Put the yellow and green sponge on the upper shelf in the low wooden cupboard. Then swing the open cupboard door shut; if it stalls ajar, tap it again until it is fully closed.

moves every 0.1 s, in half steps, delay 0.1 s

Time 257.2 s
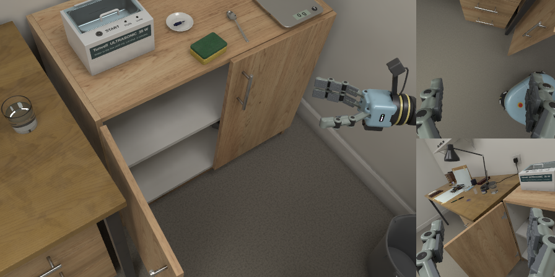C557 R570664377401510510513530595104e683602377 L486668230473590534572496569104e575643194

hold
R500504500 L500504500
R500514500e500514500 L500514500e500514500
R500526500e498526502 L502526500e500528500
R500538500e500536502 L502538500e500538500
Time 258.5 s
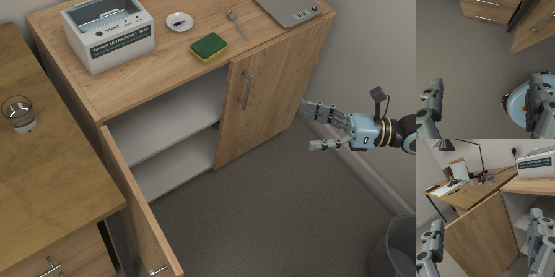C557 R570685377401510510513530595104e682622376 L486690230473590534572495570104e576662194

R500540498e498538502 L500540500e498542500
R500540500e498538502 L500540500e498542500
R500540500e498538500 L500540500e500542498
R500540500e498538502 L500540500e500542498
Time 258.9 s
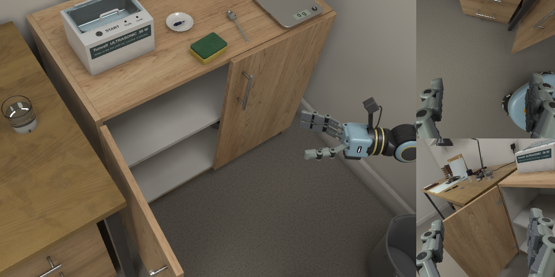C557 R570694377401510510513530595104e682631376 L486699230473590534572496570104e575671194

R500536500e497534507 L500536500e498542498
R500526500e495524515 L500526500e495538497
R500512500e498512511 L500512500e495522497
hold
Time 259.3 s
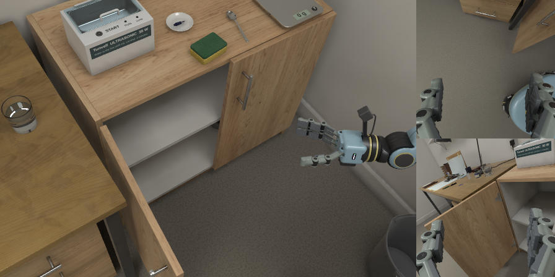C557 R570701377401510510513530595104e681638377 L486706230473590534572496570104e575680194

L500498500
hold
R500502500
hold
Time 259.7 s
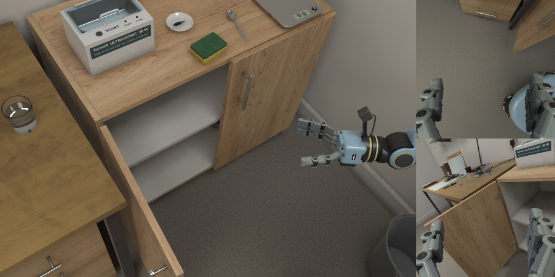C557 R570701377401510510513530595104e681638378 L486706230473590534572496570104e575681194

R494504511503502495500
R486510530507504486500
R474516549511506477500
R467522563514508472500
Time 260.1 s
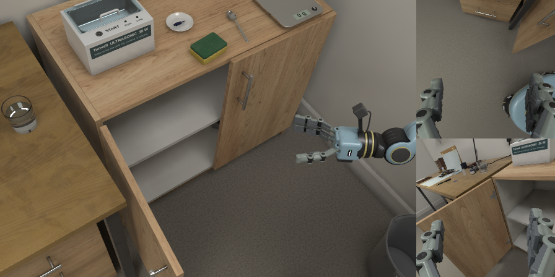C557 R568703381402516513516525595104e679637381 L486706230473590534572496570104e575681194

R461524572515512468500
R458522581513514466500
R454518588510518469500
R451516593508522472500
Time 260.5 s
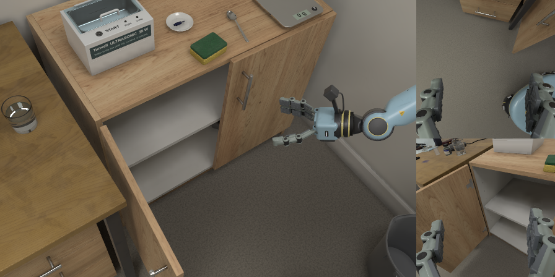C557 R559707398410536523528511595104e667631396 L486706230473590534572496570104e575681194

R449510595505524476500
R450504597504524481500
R452500599503526485500
R452498599501528487500
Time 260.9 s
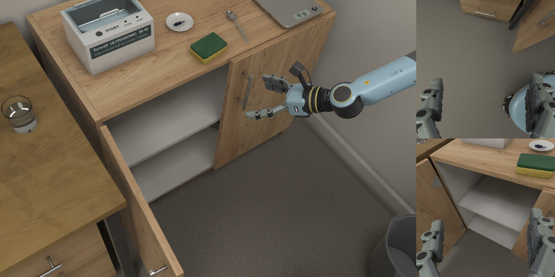C557 R547709419422549539545501589104e656632402 L486706230473590534572496570104e575681194

R452494599500528492500
R452492601501528494500
R454492596503526495500
R454490590505524495500
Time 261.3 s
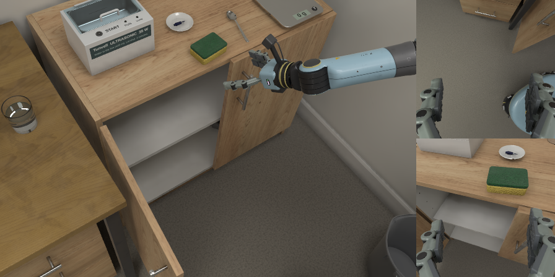C557 R537708440434553553562498579104e647642400 L486706230473590534572496570104e575681194

R461492576503520495500
R470494558503516497500
R483496534
R495498513502504500500
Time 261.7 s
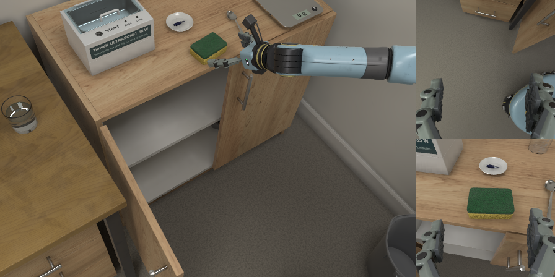C557 R529707455443554562571494570104e635653396 L486706230473590534572496570104e575681194

R500498502500502500500
hold
hold
R492506512
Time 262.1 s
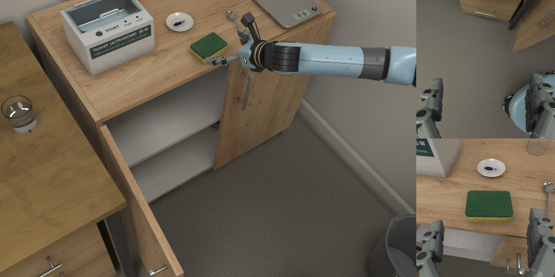C557 R529707456444554563572494570104e634654396 L486706230473590534572496570104e575681194

R483514532
R474520542
R472524541
R473524537
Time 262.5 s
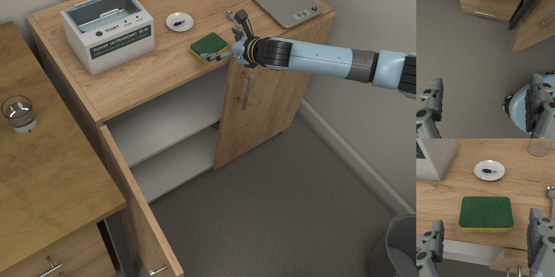C557 R525710462444554562572494570104e628657394 L486706230473590534572496570104e575681194

R476526532
R479526527
R480524523500502500472
R485516516
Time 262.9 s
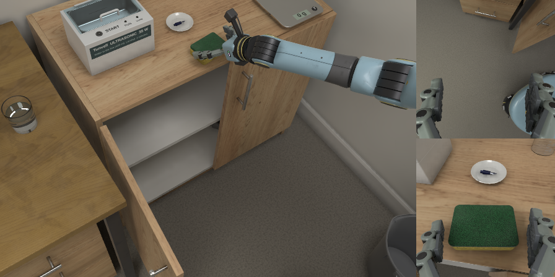C557 R520716469444554562571494570104e616661391 L486706230473590534572496570104e575681194

R492510508
hold
hold
R500502500
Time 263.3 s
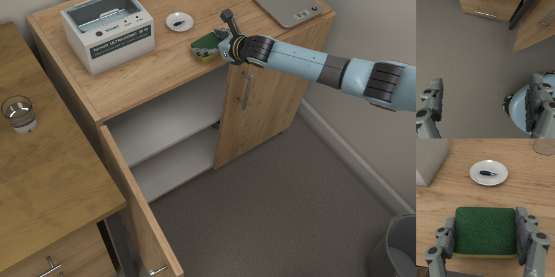C557 R518718471444554563572494569077e610661390 L486706230473590534572496570104e575681194

hold
hold
hold
R508484490
R518466478
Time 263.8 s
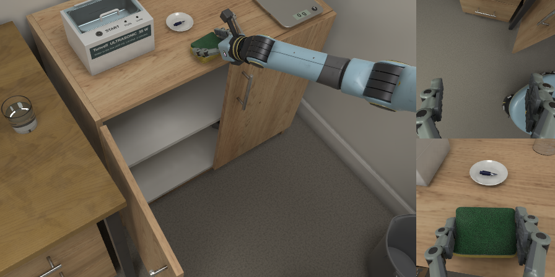C557 R518718471444554563572494569077e610661390 L486706230473590534572496570104e575681194

R527452457
R529452436498504498500
R518476416498510498500
R504506407498514500500
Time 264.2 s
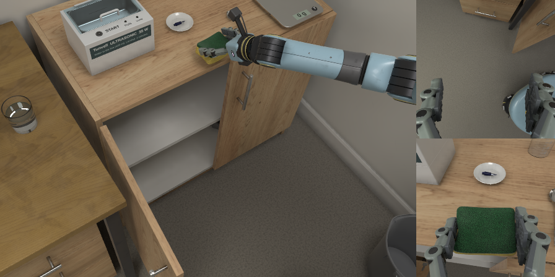C557 R523709462445555563573494568077e624659393 L486706230473590534572495570104e575681194

R494530405498516502500
R489540410500516502500
R485546415500516500500
R485544423500514500500
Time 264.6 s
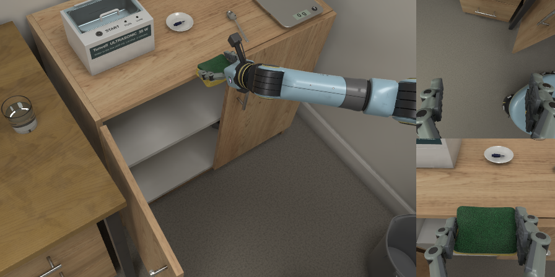C557 R523714442453555569580495559077e625669382 L486706230473590534572496570104e575681194

R489536439502512500500
R493524457502508500500
R495514479
R499504494
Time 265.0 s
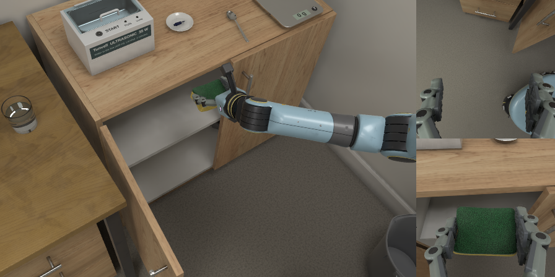C557 R520722429459554574585494552077e619678367 L486706230473590534572496570104e575681194

hold
hold
hold
R500506500 L500504500
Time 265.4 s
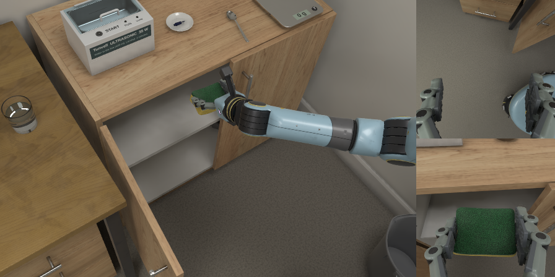C557 R520722428459554573585494552077e619678366 L486706230473590534572496570104e575681194

R502514500e500514500 L502514500e500514500
R502522500e500526502 L502524500e500526498
R502532500e501536504 L502532500e498536498
R500538500e498540502 L500538500e498540498
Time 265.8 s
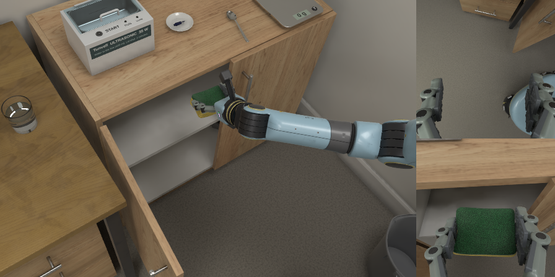C557 R520727428459554573585494552077e619681366 L487710230473590534572495570104e575684194

R500548500e498544500 L500548500e500544500
R500554500e496544499 L500554500500500500500e502544500
R502550500e498542498 L500548500e502544500
R500540500500500500500e500540502 L502540500e500542498
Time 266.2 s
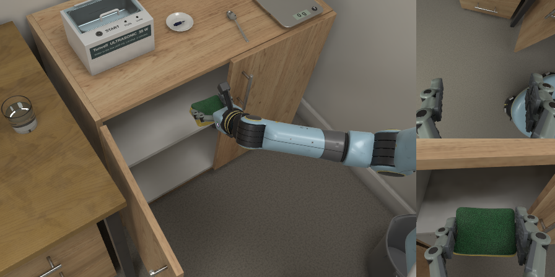C557 R520738428460554573585494552077e619690366 L487721230473590534572495570104e575693193

R500538500e499540504 L502538500e500542498
R500540500e500542502 L500542500e500542498
R502538500e501540504 L500540500e498542498
R502540500e500540502 L500540500e498542498
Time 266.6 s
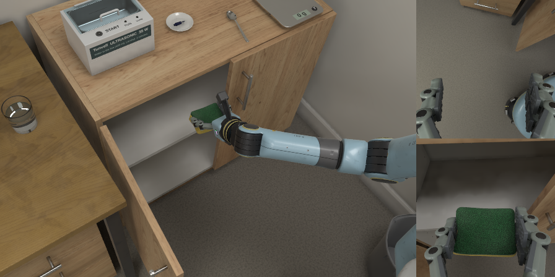C557 R520747428460555573585494552077e619699367 L487730230473590534572495570104e575702193

R502540500e500540502 L500540500e497542497
R500542500e498542502 L500542500e497542497
R500540500e498542502 L502540500e497542497
R500542500e498542502 L502540500e497542497
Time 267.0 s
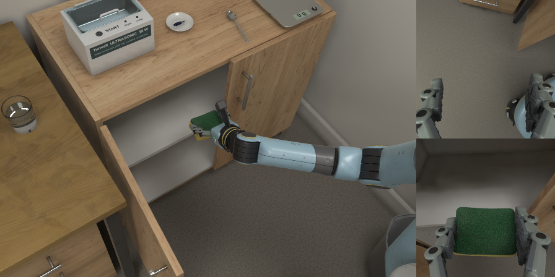C557 R520756428460555573585494552077e619708367 L487739230473590534572495570104e575711193

R500540500e501540504 L500540500e497542497
R502540500500500498500e501540504 L500542500e497542497
R502540500e500540502 L500542500e497542497
R500538500e501540504 L500538500e497542497
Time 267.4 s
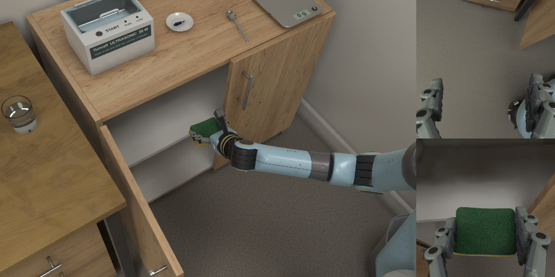C557 R520766428460555573585493552077e619719368 L487750230473590534572495570104e575723192

R500540500e501540504 L500540500e497542497
R500540500e501540504 L502540500e497542497
R500540500e501540504 L502540500e497542497
R500538500e501540504 L500538500e497542495
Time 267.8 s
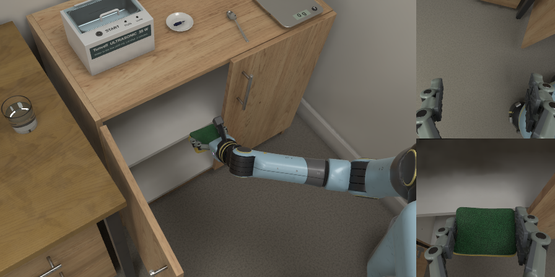C557 R520774428460555573585493552077e619726369 L487757230473590534572495570104e575730191

R500538500e501540504 L500540500e495542495
R500540500500500502500e501540504 L500540500e497542495
R500538500e501540504 L500538500e495542495
R498530500e502538508 L498530500e492540493
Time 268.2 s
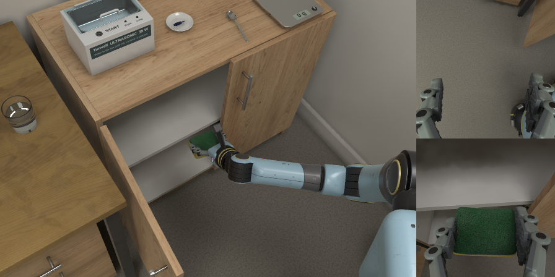C557 R520783428460555573586494551077e619734370 L487766230473590534572495570104e574739190

R498520500e502530510 L498520500e492534492
R498510500e501518506 L500510500e495520495
L500502500
hold
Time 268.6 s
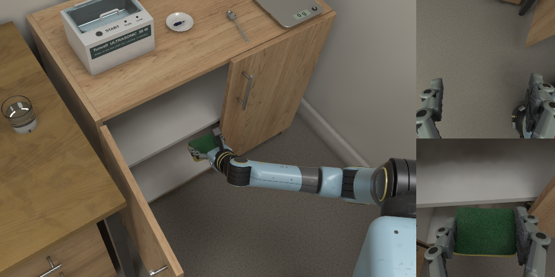C557 R520786428460554574585494552077e620741372 L486770230473590534572496570104e573746189

hold
hold
hold
R489504523
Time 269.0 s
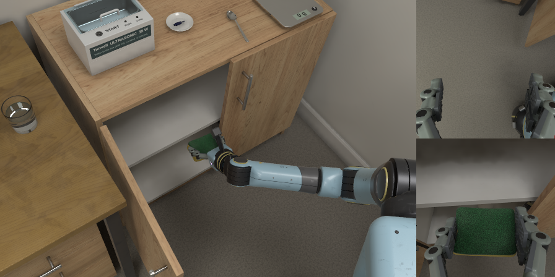C557 R520786428460554574585494552077e620741372 L486770230473590534572495570104e572746189

R475508546
R465510565
R459510576
R457510583500500502500
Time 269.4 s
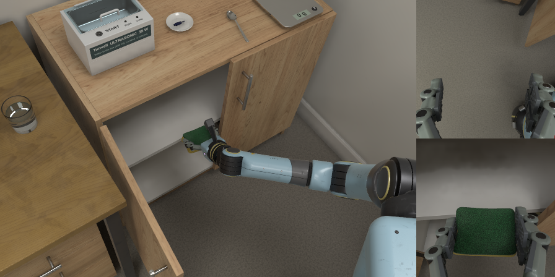C557 R514788439460554574585494552077e613740375 L486770230473590534572495570104e573746189

R457512583
R458512579
R461512574
R471516562
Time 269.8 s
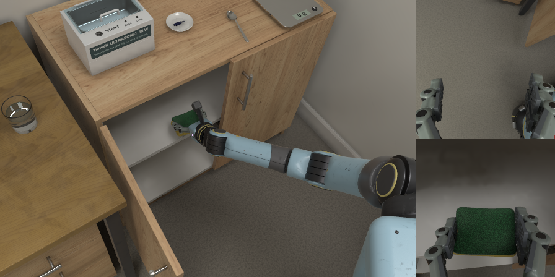C557 R504791456459554573585494552077e597736379 L486770230473590533572495570104e573746189

R477522546
R484526530
R488526521500500500527
R494520511
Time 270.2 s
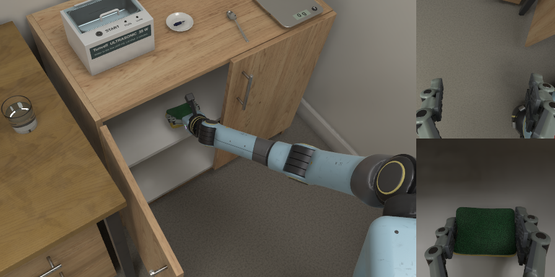C557 R499796466459554573585494552077e582731381 L486770230473590533572495570104e573746189

R497512503
hold
hold
hold
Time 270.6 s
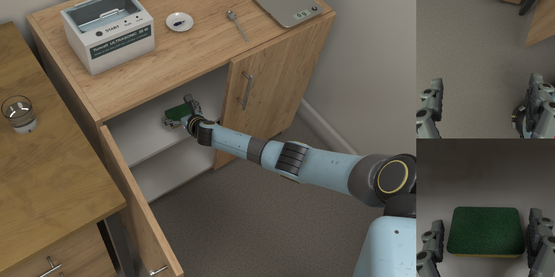C557 R499799466459554573585494552104e576729381 L486770230473590534572495570104e573746189

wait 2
R500494500e500494500 L500494500
R498478502e498478500 L500478500500500502500e502482500
R498458502500500502500e498460500 L500460500e500466502
R500446500e500452500 L500450500e498458502
R502448500e502452498 L500450500e499456504
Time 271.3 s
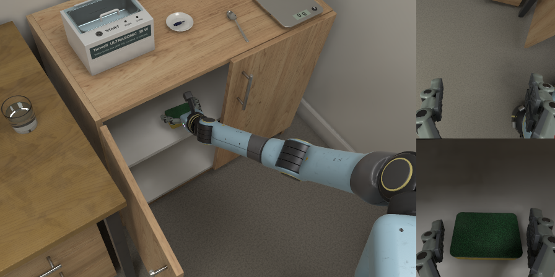C557 R498794467458554573585495552104e576725381 L486765230472590534572496570104e572743189

R502458500e493450497 L502458500e501458504
R504468499e483444498 L502466500e505460505
R503480497500500498500e462434496 L502480500e508464507
R502494498 L502494500500500498500
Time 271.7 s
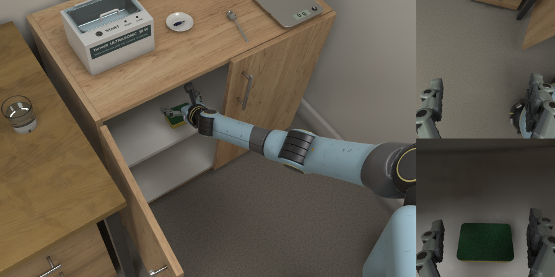C557 R499784467458554573585495552104e575713380 L486755230472590534572496570104e573733190

hold
R500504502
hold
hold
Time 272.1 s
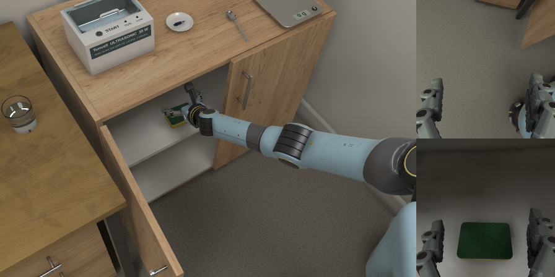C557 R499784466459554573585494552104e571708380 L486755230473590534572495570104e573731191

R493492479501496504460
R486484454501494506460
R485474432501490504460
R484462419499488504460
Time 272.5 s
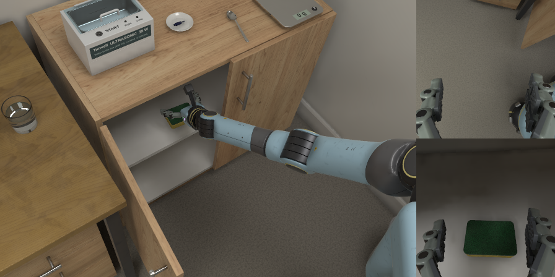C557 R497782462456553573584496554096e578714378 L486755230473590534572495570104e573731191

R489454410497484505460
R491446404495482503460
R491440404494482501460
R490436406494480501460
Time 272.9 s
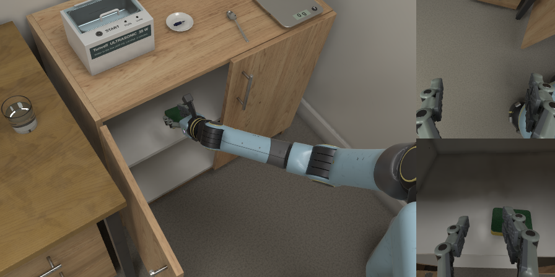C557 R495773444448553567578499562041e595722375 L486755230473590534572495570104e573731191

R491434410494480501500
R489430412494480499500
R487428413494480499500
R487428413496478501500
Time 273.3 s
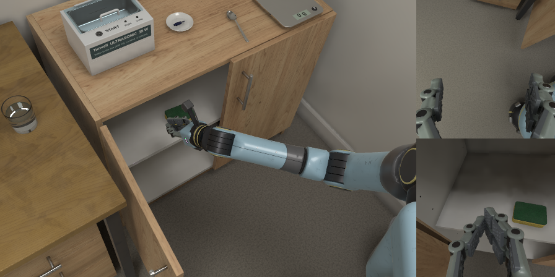C557 R493758424439556556569502572000e605724373 L486755230473590534572495570104e573731191

R487428413497478503500
R487428413495478503500
R485428413494478501500
R485430411495478503500
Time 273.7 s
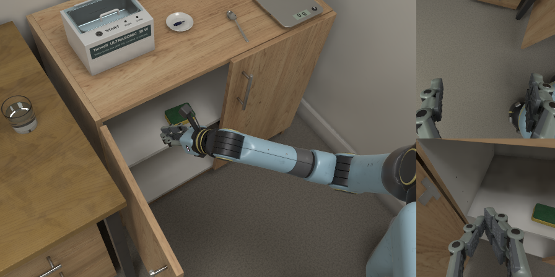C557 R490743405431557544557506582000e607726372 L486755230473590534572495570104e573731191

R482430410493480504500
R480432410491480504500
R480434408491480504500
R477438407488480503500
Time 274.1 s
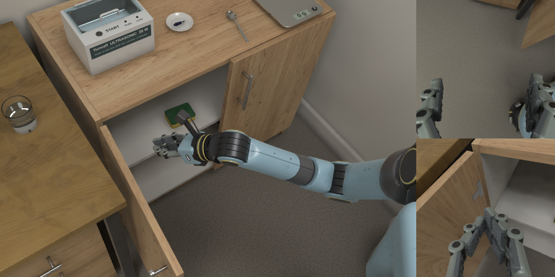C557 R487728386424557530544511589000e602728366 L486755230473590534572495570104e573731191

R475442403484480501500
R472448400482480500500
R469460398481480498500
R465474395481482496500
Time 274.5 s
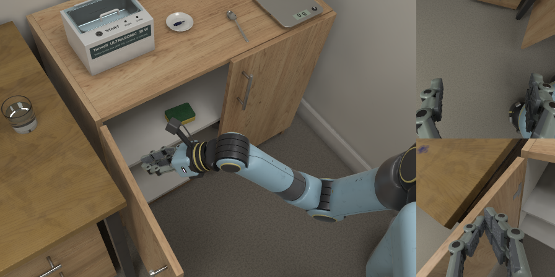C557 R482716365420559513531521593000e590730353 L486755230473590533572495570104e573731191

R461496396480486492500
R461514398481488488500
R471534412483490487500
R485550434487494487500
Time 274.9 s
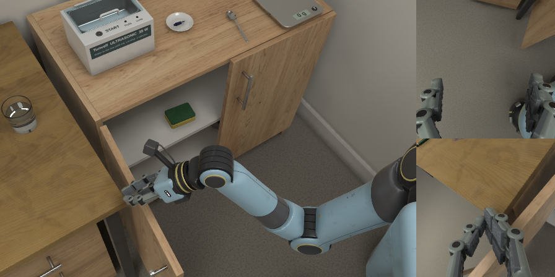C557 R473715342424564496523533592000e577728332 L486755230473590533572495570104e573731191

R507552468494496489500
R525544501499498494500
R546530531502502500500
R565522555506502501500
